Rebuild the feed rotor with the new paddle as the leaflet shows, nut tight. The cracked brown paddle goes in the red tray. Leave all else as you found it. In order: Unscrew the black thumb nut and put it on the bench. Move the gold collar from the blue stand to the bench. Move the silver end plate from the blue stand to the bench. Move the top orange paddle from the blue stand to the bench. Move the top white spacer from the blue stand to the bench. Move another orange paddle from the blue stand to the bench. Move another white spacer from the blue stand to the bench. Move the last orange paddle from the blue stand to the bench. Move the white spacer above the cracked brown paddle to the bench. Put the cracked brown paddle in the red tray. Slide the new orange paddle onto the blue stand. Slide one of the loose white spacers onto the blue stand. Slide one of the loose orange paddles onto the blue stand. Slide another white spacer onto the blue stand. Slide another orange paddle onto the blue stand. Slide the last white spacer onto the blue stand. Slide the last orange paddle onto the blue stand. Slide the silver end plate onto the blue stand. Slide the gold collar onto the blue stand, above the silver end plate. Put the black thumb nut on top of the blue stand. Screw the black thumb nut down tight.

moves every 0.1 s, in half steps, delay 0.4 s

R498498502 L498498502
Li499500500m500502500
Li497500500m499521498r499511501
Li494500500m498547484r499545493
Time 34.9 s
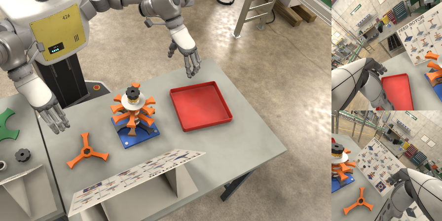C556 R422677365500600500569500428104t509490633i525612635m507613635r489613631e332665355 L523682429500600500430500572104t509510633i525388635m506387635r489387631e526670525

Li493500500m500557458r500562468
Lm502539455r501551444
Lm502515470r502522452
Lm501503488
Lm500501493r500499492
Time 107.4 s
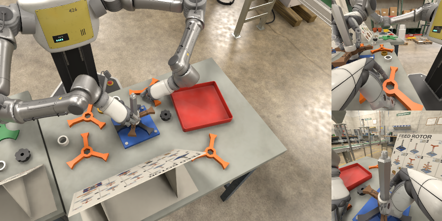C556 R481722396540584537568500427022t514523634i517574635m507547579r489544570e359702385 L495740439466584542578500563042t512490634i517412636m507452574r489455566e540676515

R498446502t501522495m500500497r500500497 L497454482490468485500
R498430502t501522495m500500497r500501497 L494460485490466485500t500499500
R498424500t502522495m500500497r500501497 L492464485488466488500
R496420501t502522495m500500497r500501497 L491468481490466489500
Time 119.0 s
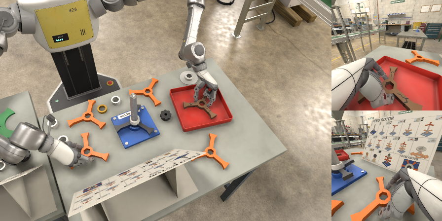C556 R435743362537584540573501432037t513514634i516586636m507547580r489543571e319718391 L556742430480584449407500537025t514478634i517423635m507452568r489453560e540671549

Rt501504500i500494500 Lt500480496
Rt501504500i500494500 Lt500480496
R500502500498500498500t501505500i500494499 Lt500480496
Rt501505500i500498499 Lt500480495
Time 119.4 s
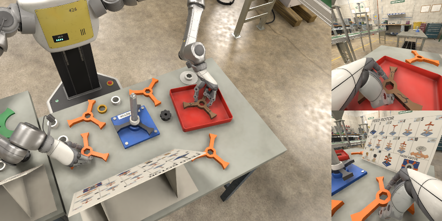C556 R435743362537584540573501432032t513515634i516579636m507547580r489543571e319718391 L556742430480584449407500537025t514478634i517423635m507452568r489453560e540671549

Ri500495499 Lt500480495
R498502502t501514498i501487497m500500497r500501498 Lt500480496
R498498502t502522496i503480494r500500497 Lt500480496
R500476502t502524496i503479494m500500496r500500497 Lt500480496
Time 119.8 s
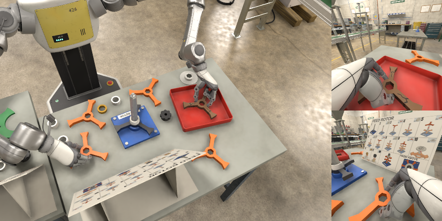C556 R435743362537584540573500432029t513516634i516574635m507547580r489543571e319718391 L556742430480584449407500537025t514478634i517423635m507452568r489453560e540671549

R501448506500504498500t502524496i503479494m500500497r500500497 Lt500480496
R505426521500514500500t501521496i502481494m500500497r500500497 Lt500479496
R511418537500524500500t501518497i503483495m500500497r500500497 Lt500479496
R517422546500530500500t501521496i503480494m500500497r500500497 Lt500479495
R520428552500534500500t501523495i503478493m500500497r500501497 Lt500480495
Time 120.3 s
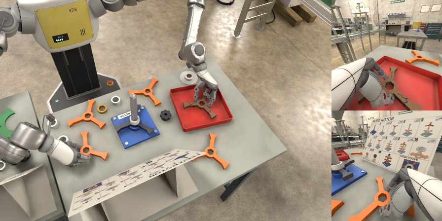C556 R435740362538584540573500431026t513518634i516572635m507548576r489543568e318715390 L556742430480584449407500537025t514479634i517423635m507452568r489453560e540671549

R520434554500536500500t501523495m500500497r500501497 Lt500480495
R522434553500536500500t501523495m500500497 Lt500480495
R522434553500536500500t501523495m500501497r500501498 Lt500480496
R520434554500536500500t501523495e562458483 Lt500480496
